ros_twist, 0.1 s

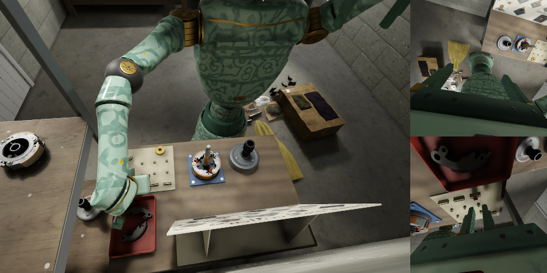R 525 -433 915, -47 0 -88, 1 -100 0, 17. L 375 138 1322, 3 -1 -100, 0 -100 1, 110. Base. Camera 781 -286 1527, -55 12 -83, 14 99 6

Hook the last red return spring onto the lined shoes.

right_twist: {linear: {x: -0.006, y: 0.005, z: -0.038}, angular: {x: 0.00, y: 0.00, z: 0.00}}
right_gripper: {position: 0.017}
left_twist: {linear: {x: 0.000, y: 0.000, z: 0.000}, angular: {x: 0.00, y: 0.00, z: 0.00}}
left_gripper: {position: 0.110}
cmd_vel: {linear: {x: 0.000, y: 0.000}, angular: {z: 0.00}}
